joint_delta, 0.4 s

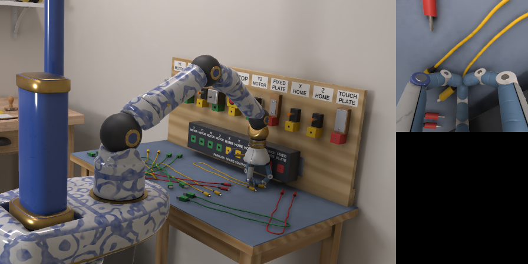R joints -2 55 0 73 0 48 -14, 650 17 -1, 7 0 -100, 96 27 6, 2, tips 0 -8 132, 10 5 131, -7 5 133. Torso joints 577. Base. Camera -678 -1105 582, 66 72 -23, 75 -66 7

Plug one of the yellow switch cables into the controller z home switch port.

R501496500502500504499498t500505497i493496495m510494493 B500500500
